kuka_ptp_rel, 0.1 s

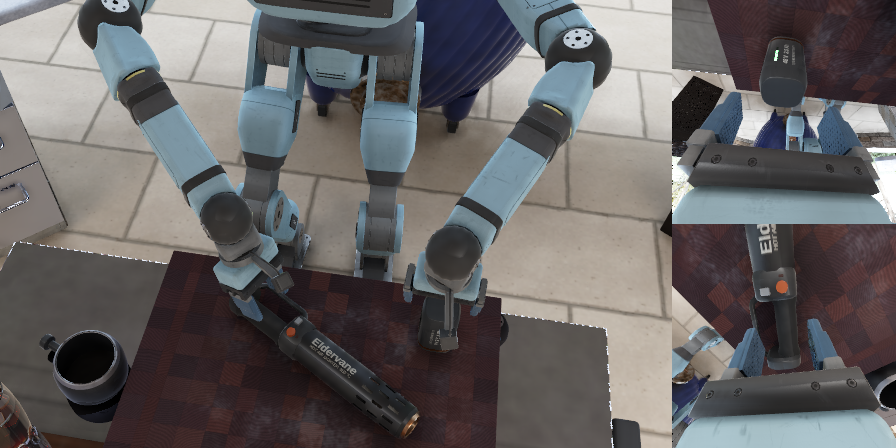R joints 93 4 -112 51 -66 56 -21, 787 20 1062, 16 31 -94, 89 -45 1, 55. L joints 94 28 -106 57 -74 92 -157, 752 305 1092, -22 2 -97, -8 -100 0, 94. Torso joints 387. Camera 1430 231 2135, -60 -9 -79, -16 99 1

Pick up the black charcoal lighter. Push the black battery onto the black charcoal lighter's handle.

R: PTP_REL {A1 -0.09, A2 -0.09, A3 -0.19, A4 0.05, A5 -0.22, A6 -0.70, A7 1.19}
L: PTP_REL {A1 -0.17, A2 -0.30, A3 0.01, A4 -0.71, A5 -0.03, A6 0.00, A7 -0.40}
